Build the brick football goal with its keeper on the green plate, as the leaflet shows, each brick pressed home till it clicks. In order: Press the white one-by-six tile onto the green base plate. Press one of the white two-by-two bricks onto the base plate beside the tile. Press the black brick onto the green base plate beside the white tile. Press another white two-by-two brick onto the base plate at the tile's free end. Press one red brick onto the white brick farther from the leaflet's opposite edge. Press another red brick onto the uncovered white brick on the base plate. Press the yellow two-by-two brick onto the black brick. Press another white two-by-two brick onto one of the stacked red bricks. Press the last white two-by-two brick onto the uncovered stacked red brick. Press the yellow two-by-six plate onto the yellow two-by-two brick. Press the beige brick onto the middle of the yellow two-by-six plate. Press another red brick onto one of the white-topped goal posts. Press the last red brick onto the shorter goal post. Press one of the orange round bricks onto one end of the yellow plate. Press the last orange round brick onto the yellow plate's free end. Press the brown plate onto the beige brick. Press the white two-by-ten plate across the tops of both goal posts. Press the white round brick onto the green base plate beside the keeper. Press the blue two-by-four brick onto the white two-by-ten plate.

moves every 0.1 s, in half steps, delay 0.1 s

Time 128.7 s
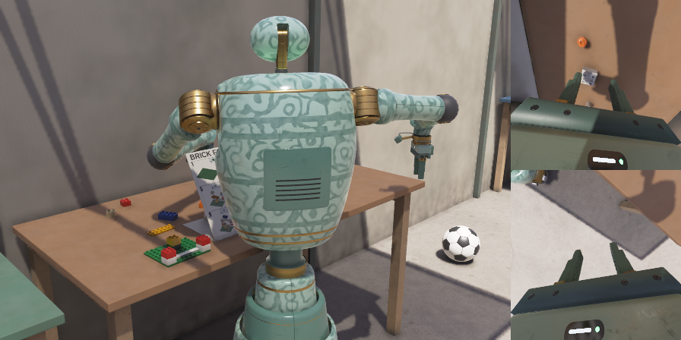C516 R659652742500600500502500600051e652576673 L456666740500600500438500578050e424613674

L519526497500508500500
L510528497500506500500
L502528498
L500522500
L500512500
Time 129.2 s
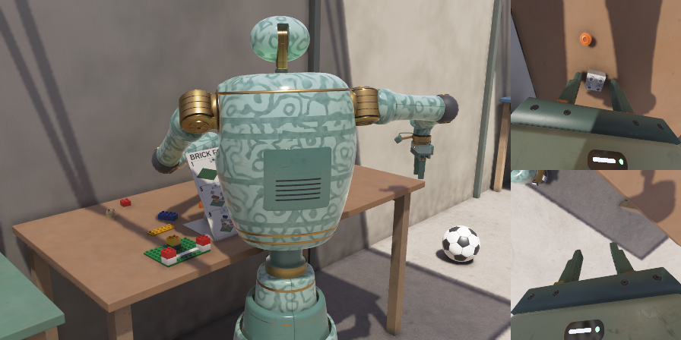C516 R659652742500600500502500600051e652576673 L459674739500600500442500582050e428616674

hold
hold
L500498500500500500471
L500500500
hold
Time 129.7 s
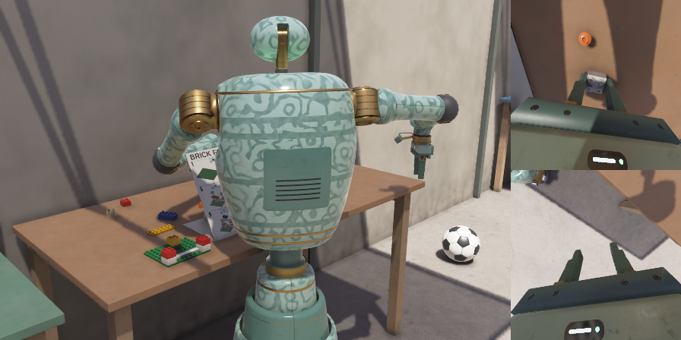C516 R659652742500600500502500600051e652576673 L459675740500600500442500582031e428617674

hold
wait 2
L500484498
L499468496
L490454486500502500500
L477448475500506500500
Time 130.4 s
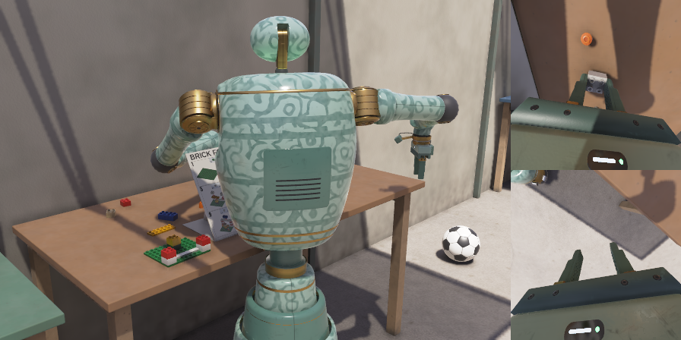C516 R659653742500600500502500600051e652576673 L458669738500600500443500582030e425615673

L461452458500510500500
L450460442498514500500
L445470434498516500500
L443476433498516500500
L443482431498516500500
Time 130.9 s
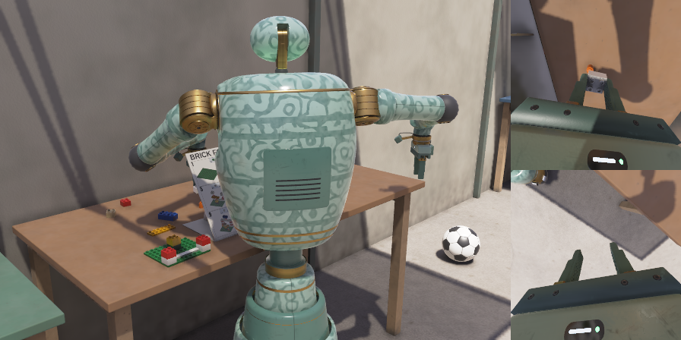C516 R659653742500600500502500600051e652576673 L447660725500600501452499588030e412611664

L443486431498516500500
L441490431498516500500
L441492433498516500500e454476427
L441492431498518500500e458472423
L443494431498518500500
